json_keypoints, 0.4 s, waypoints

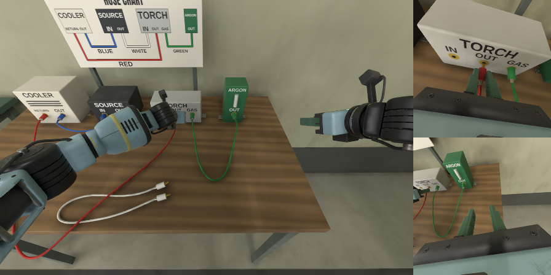R 515 -291 1079, 76 16 -63, 20 -98 0, 32. L 733 135 908, 75 -1 -66, -1 -100 1, 16. Base. Head 0 46. Camera 159 0 1381, 69 0 -72, 0 -100 0
{"right": {"points": [424.4, -310.4, 1154.9, 509.8, -265.5, 1078.8, 520.5, -316.8, 1078.5]}, "left": {"points": [642.8, 136.5, 987.5, 732.9, 116.8, 908.6, 733.3, 153.3, 908.4]}, "base": [0.0, 0.0, 0.000], "head": [-0.001, 0.803]}

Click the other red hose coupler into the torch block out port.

{"right": {"points": [424.5, -310.3, 1155.1, 509.8, -265.4, 1079.0, 520.5, -316.7, 1078.8]}, "left": {"points": [663.4, 137.2, 987.8, 753.7, 125.6, 909.1, 754.0, 146.0, 909.0]}, "base": [-0.1, 0.3, 0.000]}
